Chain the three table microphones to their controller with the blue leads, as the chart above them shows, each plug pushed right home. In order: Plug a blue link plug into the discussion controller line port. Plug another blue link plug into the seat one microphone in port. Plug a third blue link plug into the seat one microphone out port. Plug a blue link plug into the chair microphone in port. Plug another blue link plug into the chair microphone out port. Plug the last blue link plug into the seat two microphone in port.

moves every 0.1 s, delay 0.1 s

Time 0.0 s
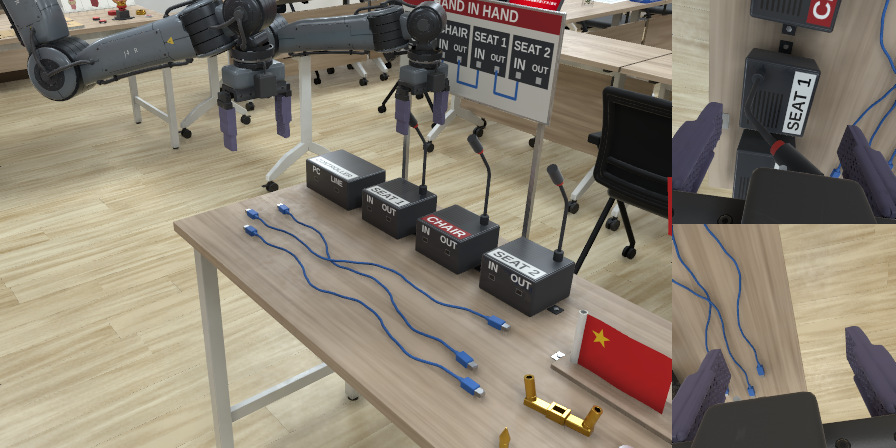C528 R465605526500600500421500439094e381577543 L542622593500600500421500439094e459582624

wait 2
Le505500508
Le508499514
Le509498513
Le510498511
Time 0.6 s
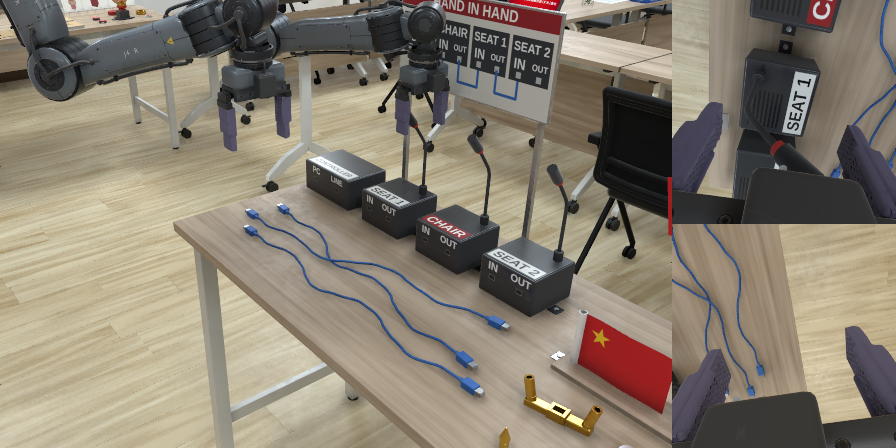C528 R465605526500600500421500439094e381577543 L543622593500600500421500439094e461581629

Le511498511
Le512498511
Le513497510
R500500500500500500460 L499499502e510497510
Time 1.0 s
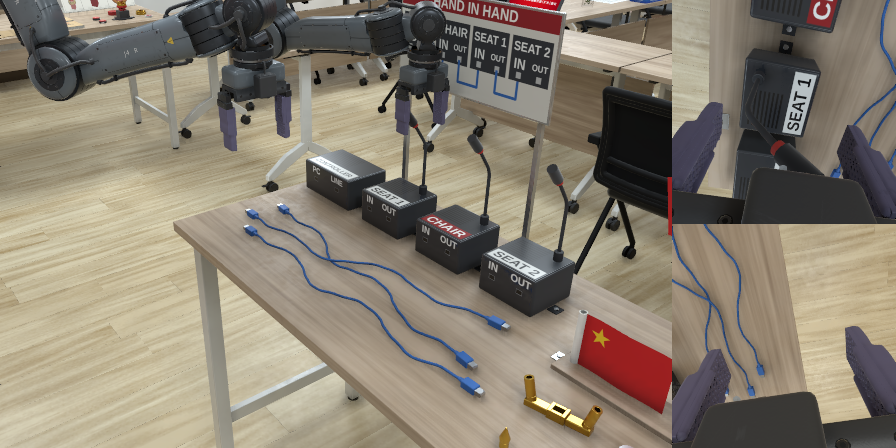C528 R465605526500600500421500439094e381577543 L543622593500600500421500439094e465581632

R500500500500500500460 L494494508497500498500e496500511
R500500500500500500460 L488489515494500496500e479502512
R499500500500500500460 L478485522492500494500e460503511
R500500500500500500460 L469485523491500494500
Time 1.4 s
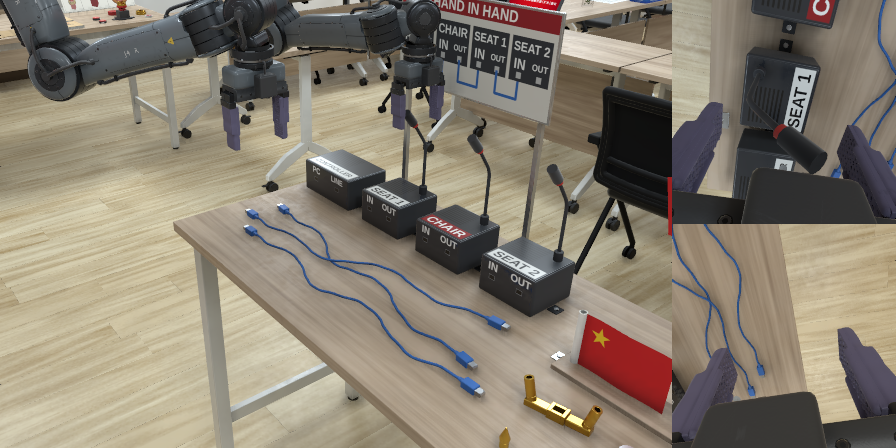C528 R465605526500600500421500439069e381577543 L539619597505600494421500439094e458581638

R499500500500500500473 L456498514494500496500
R500500500 L448511502498500498500
L446517495499500499500e446490509
L451518494e454488506
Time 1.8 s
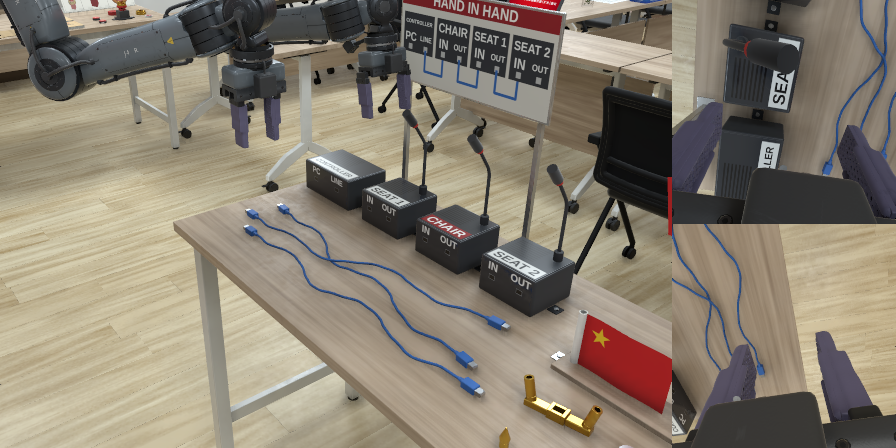C528 R465605526500600500421500439036e381577543 L519619602510599486421500439094e433579641

L463514495
L476509496
L489504498
hold
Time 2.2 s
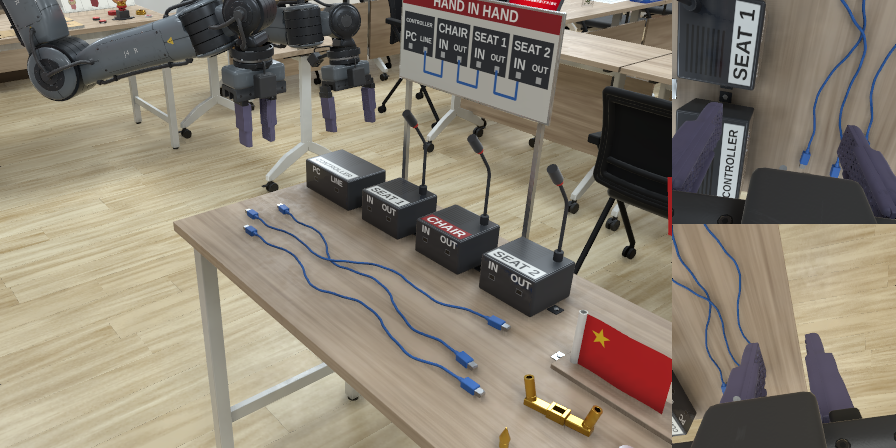C528 R465605526500600500421500439034e381577543 L504624599511598486421500439094e421575640

hold
hold
R501501497498498499500 L500501500
R503502491494495497500
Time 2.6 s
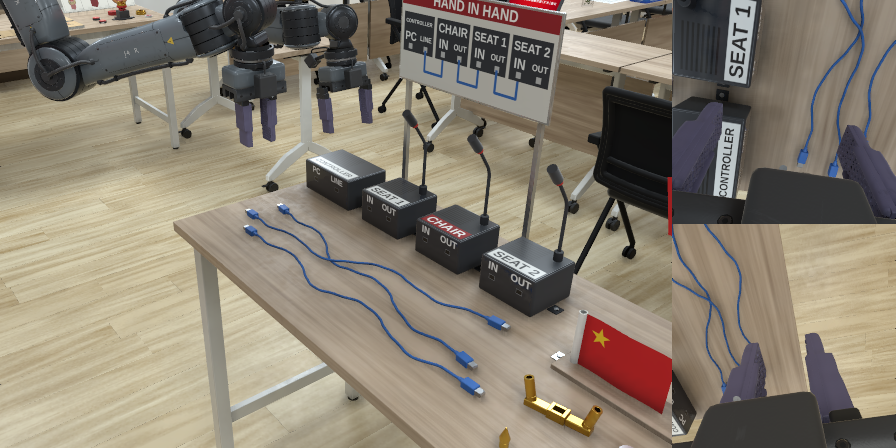C528 R465605526500600500421500439034e380577543 L504624599511598486420500439094e421575640

R506503483489490495500
R510504478485484492500e487501483
R513505476483479490500e482501480
R514505479482473489500e477500473
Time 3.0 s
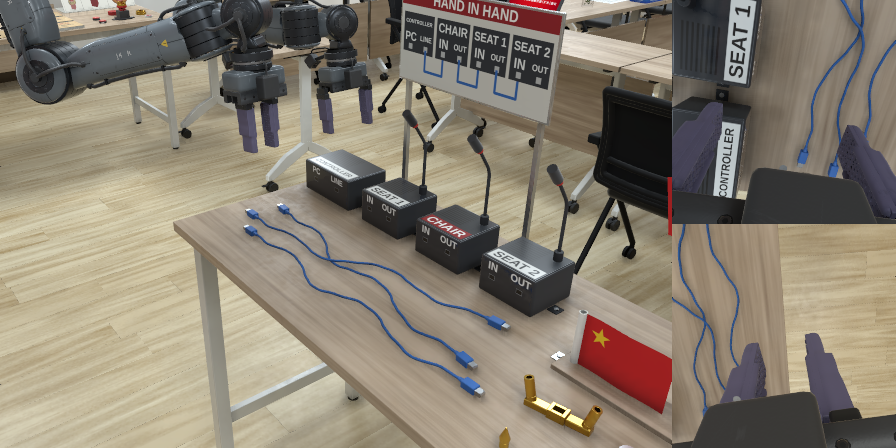C528 R468606519509599485431496428034e377578537 L504625599511598486420500439094e421575640

R514506485482467489500e473498468
R509509496484463489500e470495466
R500515508488460492500e468492464
R487521518492458496500e467489465
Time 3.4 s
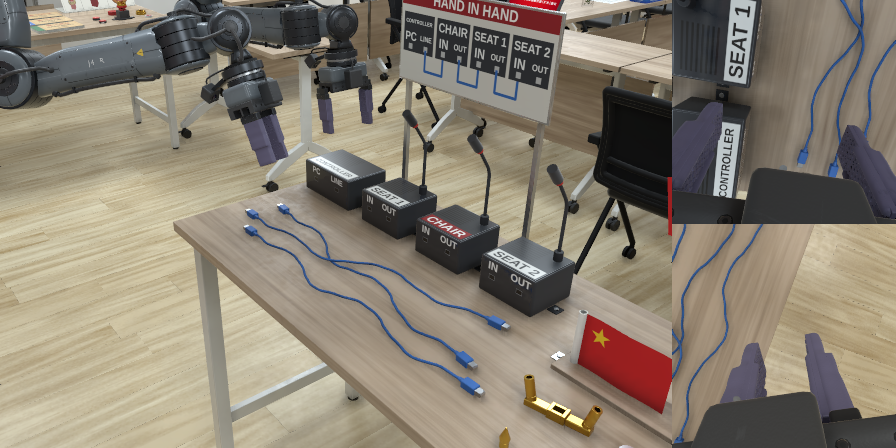C528 R473610514539588472476481405034e363576519 L504625599511598486420500439094e421575640

R473527526497458500500e466486467
R457530529502460505500e468484471
R445530528505463508500e470483474
R438528525507468511500e473483476
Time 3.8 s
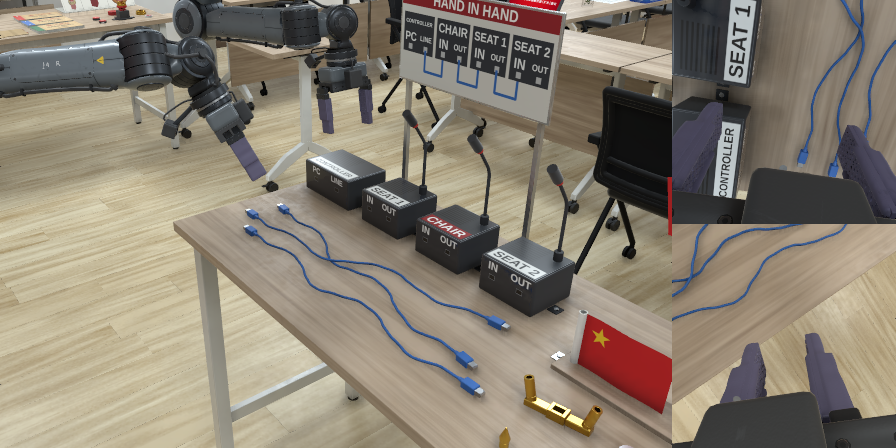C528 R462620523548587493528477407034e352571508 L504625599510598486420500439094e421575640

R437522520508474512500e478484480
R443516515508480511500e482486484
R455510510506486509500e487489489
R471505505504492507500e494493493
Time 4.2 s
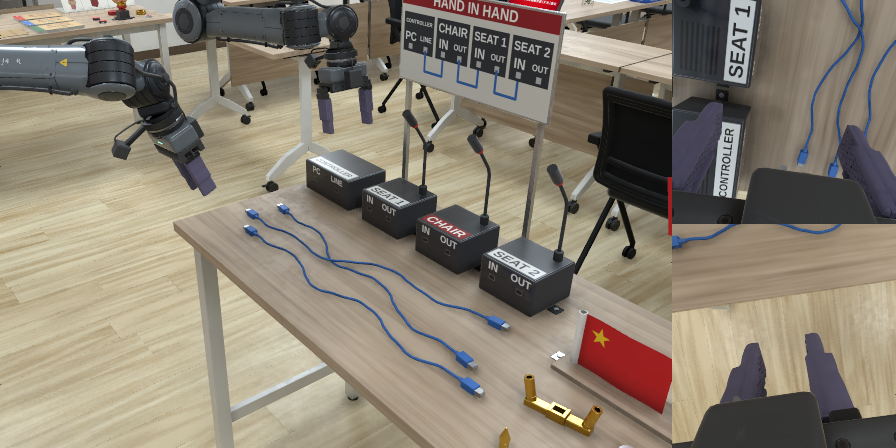C528 R433630532530593520567495426034e340563499 L504625599510598486420500439094e421575640

R487502503
R497501501501499501500
hold
hold
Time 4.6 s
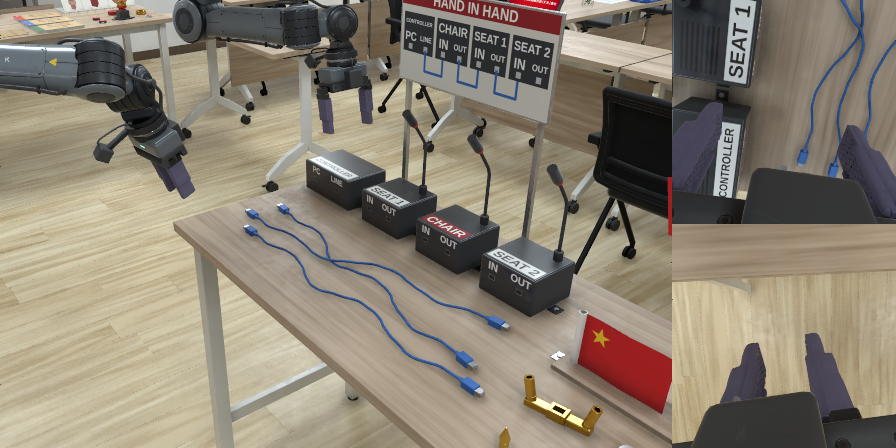C528 R428631533524594524571500430034e339562498 L504625599511598486420500439094e421575640

hold
hold
hold
Le507501507
Le512502510
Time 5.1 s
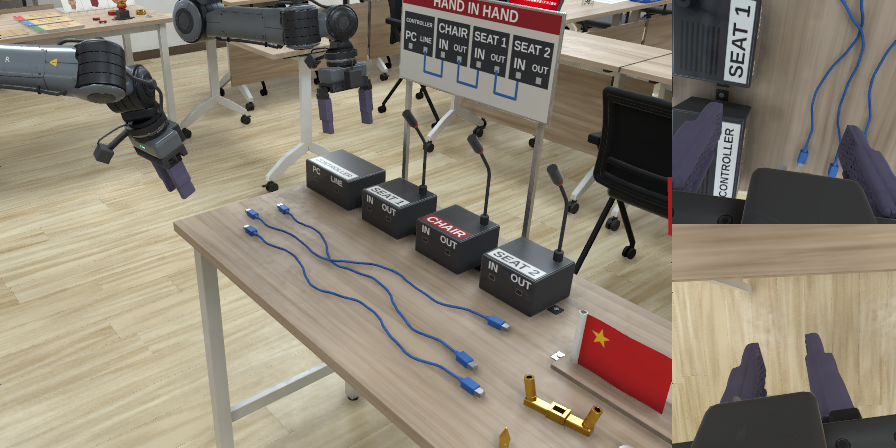C528 R428631532524594524571500430034e339562498 L504625599511598486421500439094e422575640

Le512502510
Le510502508
hold
hold
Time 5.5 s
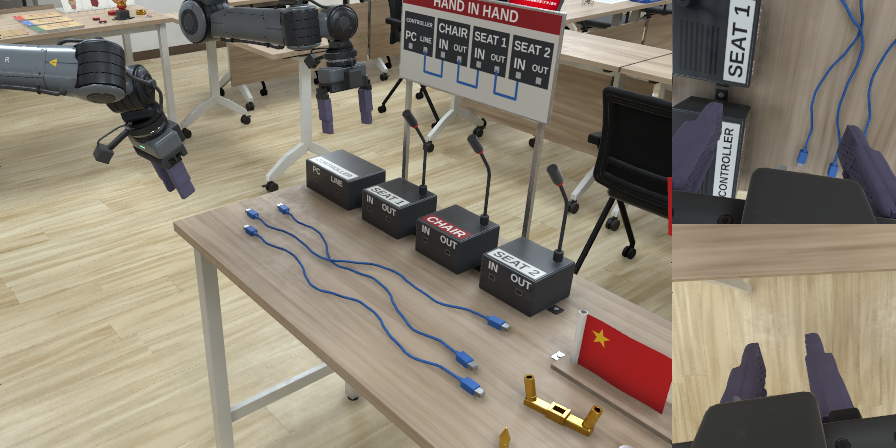C528 R428631533524594524571500430034e339562498 L504625599511598486420500439094e425576643

hold
hold
B500500503
B500500510
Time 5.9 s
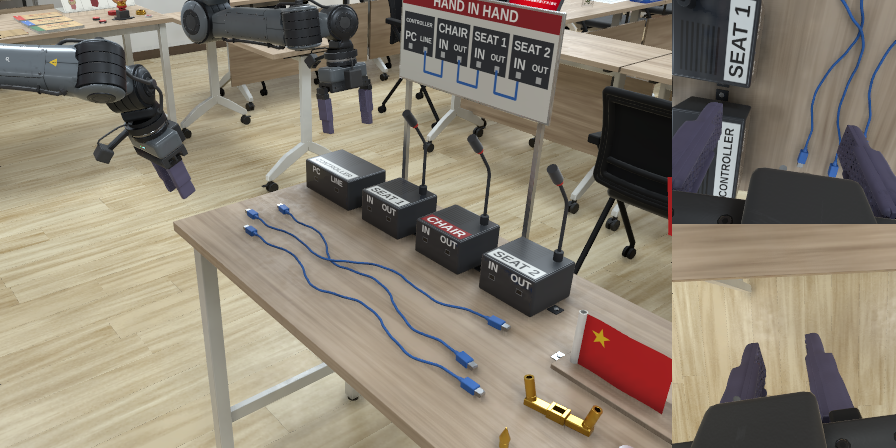C528 R428631533524594524571500430034e339562498 L504625599511598486421500439094e425576643

B500500519
B500501527
B500501534
B500501541
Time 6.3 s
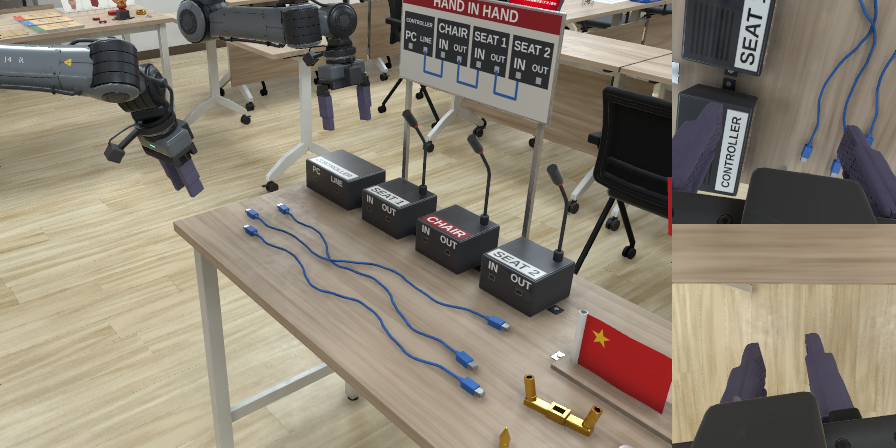C528 R433631535522594526576500435034e348562494 L504625608512598487426500433094e421576645

B500501547
B500501553
B500501560
B500502565
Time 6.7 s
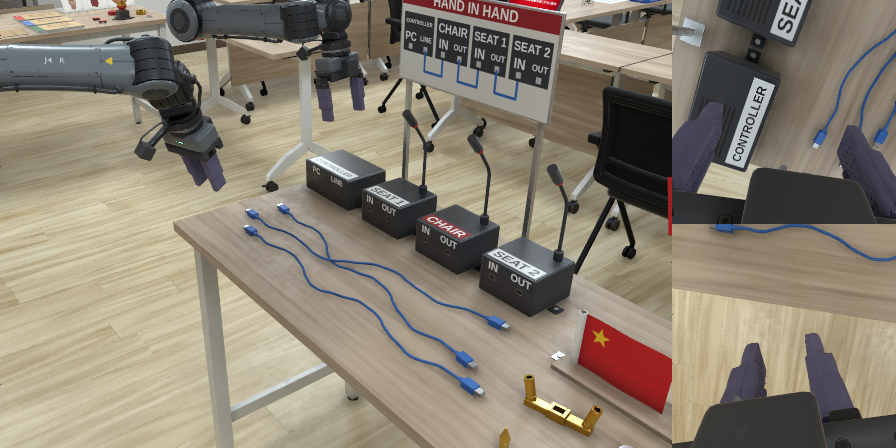C528 R443631542518594529586500449034e365562487 L501625625514598489437500422094e413576649

B501502570
B501502574
B501501577
B500501579
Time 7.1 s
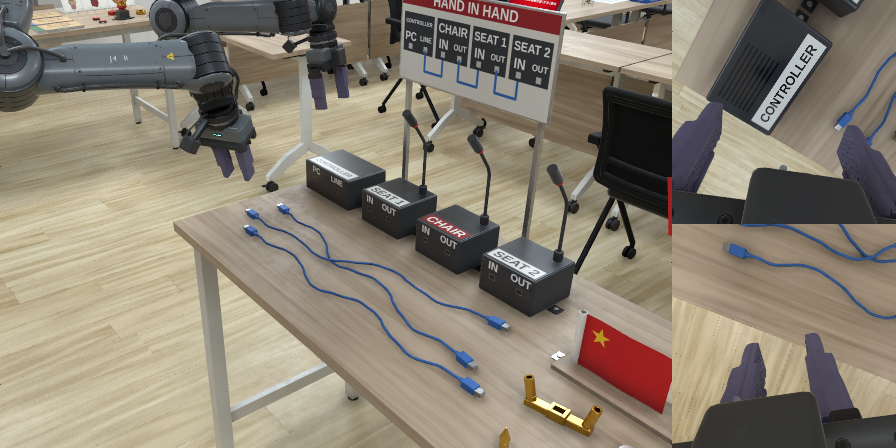C528 R453631553512594532594500466034e384562484 L494625645516598492454500411094e405576651

B500502580
B501502582
B501502582
B501502581
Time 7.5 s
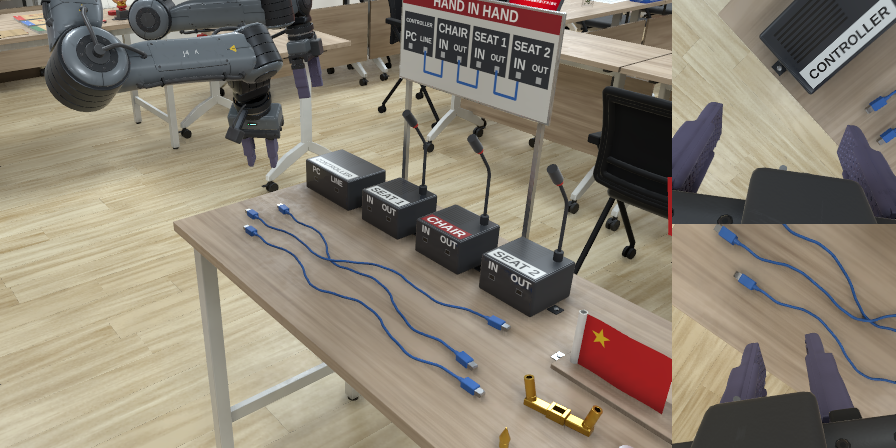C528 R463631568503594534600500490034e413562485 L480625668517598496477500403094e392576651

B501502580
B501502578
B501501575
B500501571
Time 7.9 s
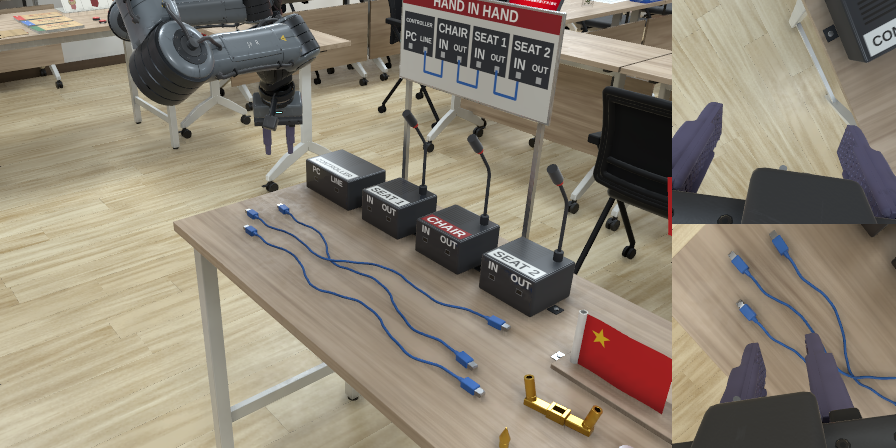C528 R469631587494594534598500518034e447562495 L458625688518598500504500400094e377576648

B500502567
B501502562
B501501557
B501501551
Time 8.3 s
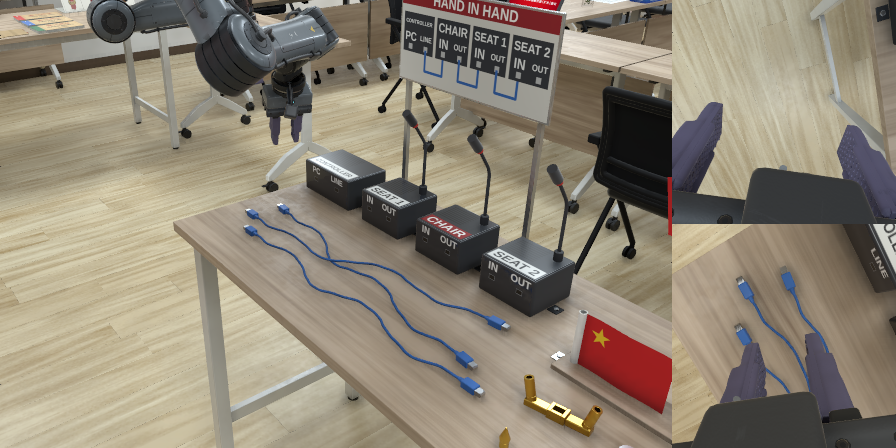C528 R470631600488594532594500534034e462562504 L442625698517598504521500402094e370576645

B500501544
B500501537
B500500530
B500500522
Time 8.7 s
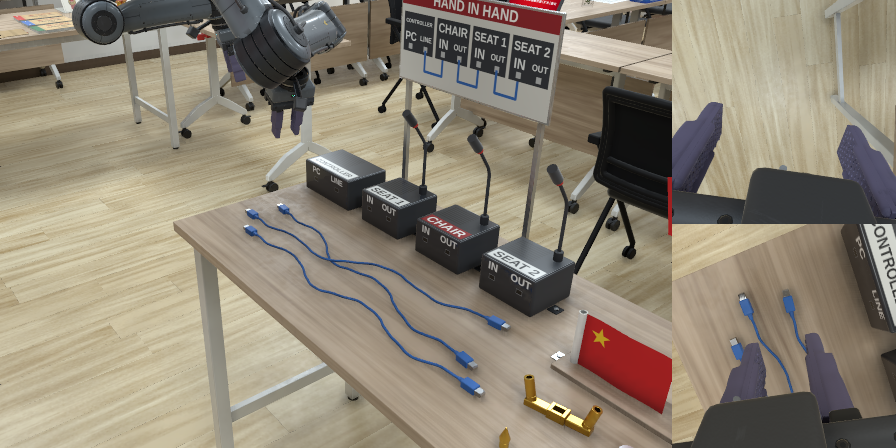C528 R469631610484594530589500546034e474562514 L429625703517598506533500406094e364576641

B500500514
B500500506
hold
hold
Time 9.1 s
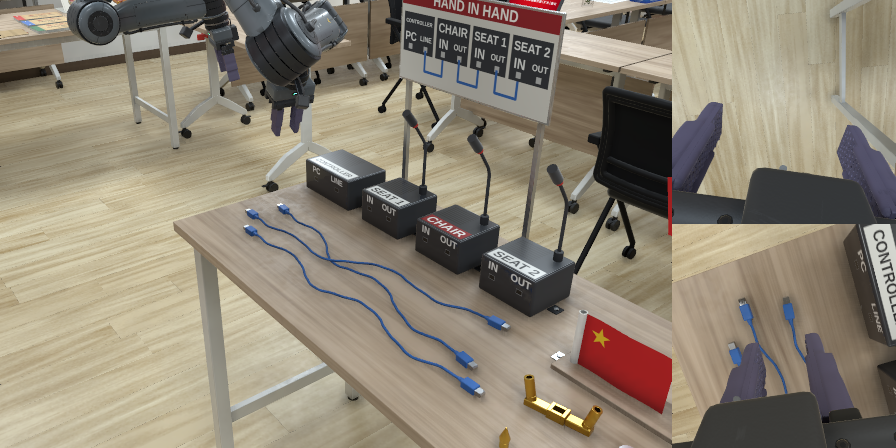C528 R469631612483594530587500549034e478562517 L425625704516598506537500407094e362576639

hold
hold
R500503500 L500503500e500503500
R500508500e500508500 L500508500e500508500
R500514500e500515500 L500514500e500515500
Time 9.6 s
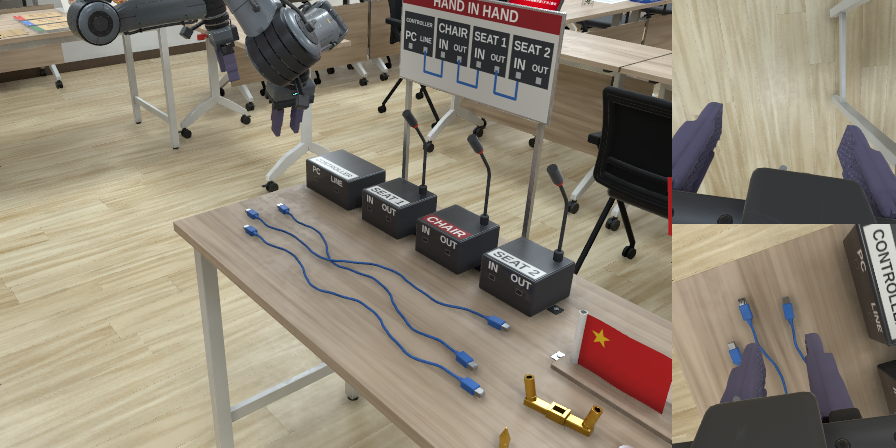C528 R469632612483594530587500549034e478564517 L425626704516598506537500407094e362578639

R500520500e500519500 L500520500e502519498
R500525500e499522500 L500525500e508521493
R500525500e498521500 L500525500e507521493
R500523500e499521500 L500523500e504520496
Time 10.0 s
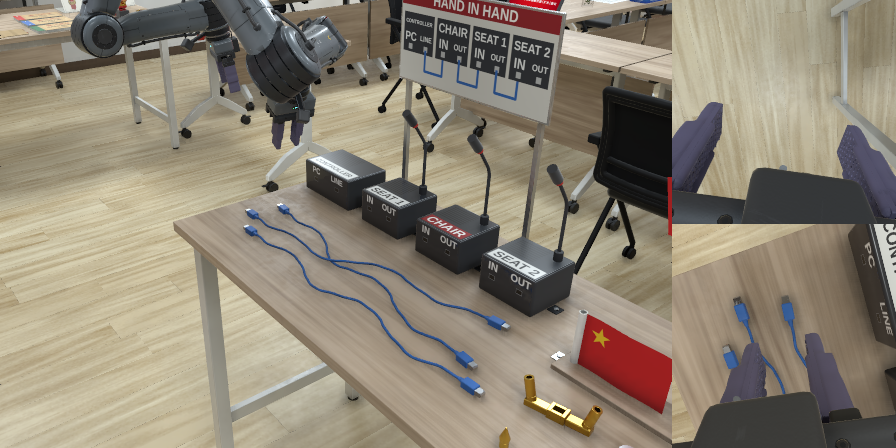C528 R469642612483594530587500549034e478573517 L425635704517598506537500407094e365586636

R500521500e500520500 L500521500e501520499
R500519500e500520500 L500519500e498520502
R500519500e500520500 L500519500e497520502
R499519500e500520500 L499520500e498520501
